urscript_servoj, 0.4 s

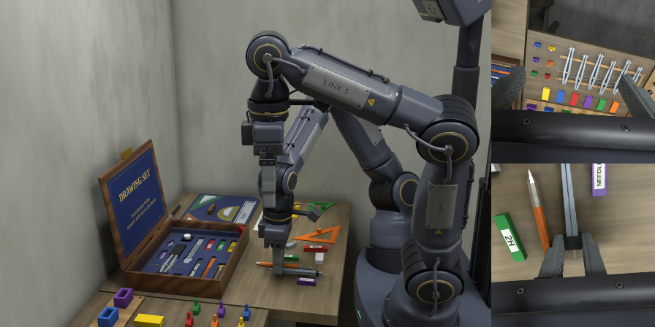R joints -29 36 14 104 -28 58 69, 368 26 24, 0 0 -100, 15 99 0, 20. L joints -4 5 4 62 -22 114 -1, 375 322 344, 0 0 -100, 0 100 0, 110. Torso joints 333. Base. Camera 341 1212 695, 8 -94 -33, -100 -8 -3
servoj([-0.5046, 0.6339, 0.2514, 1.8103, -0.4846, 1.0175, 1.2035]) # right
rq_move(209) # right
servoj([-0.0686, 0.0857, 0.0669, 1.0827, -0.3874, 1.9936, -0.0215]) # left
rq_move(0) # left
set_torso([0.333])
set_base([0.000, 0.000, 0.0000])

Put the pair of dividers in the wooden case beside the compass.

servoj([-0.4315, 0.6040, 0.3242, 1.6466, -0.4766, 1.2040, 0.8449]) # right
rq_move(232) # right
servoj([-0.0685, 0.0867, 0.0668, 1.0819, -0.3875, 1.9937, -0.0217]) # left
set_base([0.000, 0.000, 0.0002])
